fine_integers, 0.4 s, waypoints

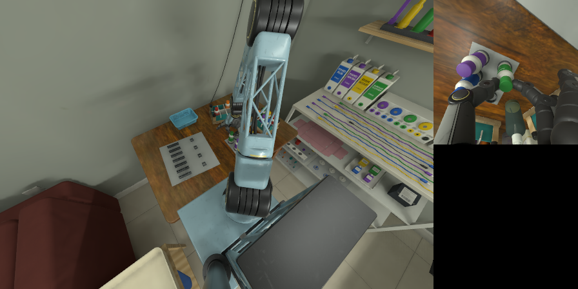R 495 -310 122, 3 2 -100, 94 35 3, 19, tips 0 -22 175, 30 108 170, 0 20 177, -30 108 170. Camera -1 163 948, 47 -32 -82, -56 -83 0
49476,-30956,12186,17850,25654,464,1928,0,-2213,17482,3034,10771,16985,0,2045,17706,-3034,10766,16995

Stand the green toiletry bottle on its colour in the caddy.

50001,-30954,14410,17849,25653,464,451,0,538,16231,3034,9658,17524,0,-2006,15556,-3034,9954,17458
